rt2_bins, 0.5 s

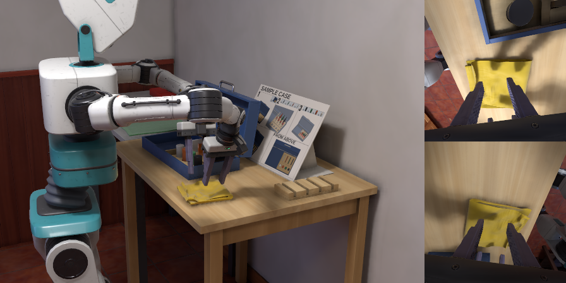R 443 -73 72, -12 36 -93, -99 -13 7, 48. L 425 39 69, -4 -30 -95, 99 13 -8, 48. Base. Camera -71 -1671 744, 29 91 -31, 95 -30 0

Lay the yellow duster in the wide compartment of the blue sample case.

0 178 129 124 116 114 135 159 176 136 124 129 114 134 159 128 128 128
